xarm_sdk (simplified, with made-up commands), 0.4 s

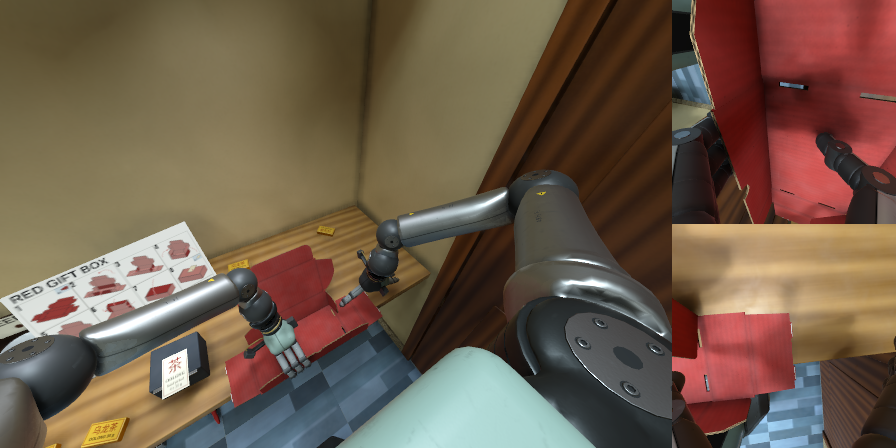R 450 -369 865, 25 -10 -96, -2 -100 10, 126, tips 0 -102 125, 23 102 129, 0 102 129, -23 103 129. L 409 -80 812, -29 -21 -93, 96 -7 -28, 68, tips 0 42 144, 23 -43 146, 0 -43 147, -23 -43 147. Base. Camera 125 -46 1549, 64 -39 -66, -52 -86 0
right.set_servo_cartesian([449.8, -369.4, 864.5, 174.3, -14.7, 0.2])
right.set_gripper_position(850)
right.move_thumb(0.0, -101.9, 125.4)
right.move_index(23.0, 102.1, 128.7)
right.move_middle(0.0, 102.3, 128.7)
right.move_ring(-23.0, 102.9, 128.8)
left.set_servo_cartesian([409.2, -79.7, 812.2, -163.1, 12.6, 89.4])
left.set_gripper_position(457)
left.move_thumb(0.0, 42.4, 143.7)
left.move_index(23.0, -43.4, 146.3)
left.move_middle(0.0, -43.2, 146.6)
left.move_ring(-23.0, -43.4, 146.6)
base.move(0.0, 0.0, 0.0)

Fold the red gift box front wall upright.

right.set_servo_cartesian([480.4, -392.3, 821.7, 173.9, -6.8, -0.6])
right.move_thumb(0.0, -102.0, 125.5)
right.move_index(23.0, 102.1, 128.8)
right.move_middle(0.0, 102.3, 128.9)
right.move_ring(-23.0, 102.3, 129.2)
left.set_servo_cartesian([404.0, -78.8, 803.1, -161.0, 12.4, 89.6])
left.set_gripper_position(466)
left.move_thumb(0.0, 44.8, 144.9)
left.move_index(23.0, -42.0, 146.3)
left.move_middle(0.0, -41.7, 146.5)
left.move_ring(-23.0, -41.7, 146.6)
base.move(0.0, -0.1, 0.0)
